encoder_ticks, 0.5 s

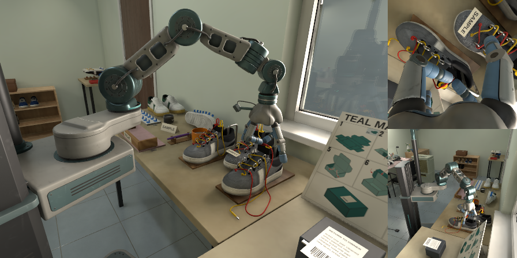R joints -8 64 45 77 0 58 -28, 486 -372 124, 0 0 -100, 88 -48 0, 4, tips 0 -12 127, 98 0 156, 0 12 127, -99 0 156. Torso joints 591. Base. Camera -229 -583 456, 77 54 -35, 58 -82 0
1961,2776,2555,2923,2050,2713,1732,4,0,-12,127,98,0,156,0,12,127,-99,0,156,591,0,0,2048

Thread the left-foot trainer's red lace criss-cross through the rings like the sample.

1975,2772,2560,2915,2050,2716,1722,13,0,-16,127,122,0,140,0,17,127,-123,0,139,591,0,0,2048
